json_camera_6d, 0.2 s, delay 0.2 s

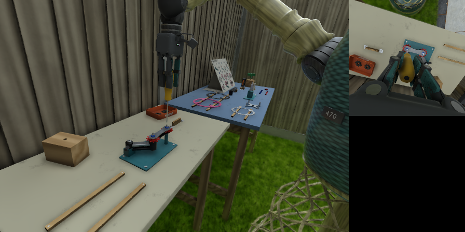R -19 -118 603, -6 92 38, -54 29 -79, 24. Camera 369, 6 -92 -38
{"arm": {"position": [-0.019, -0.118, 0.603], "rotation": [0.839, 0.251, -0.483, -0.542, 0.289, -0.789], "gripper": 0.024}}

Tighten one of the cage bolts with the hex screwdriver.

{"arm": {"position": [-0.020, -0.116, 0.603], "rotation": [0.994, 0.022, 0.104, 0.087, 0.383, -0.920], "gripper": 0.000}}
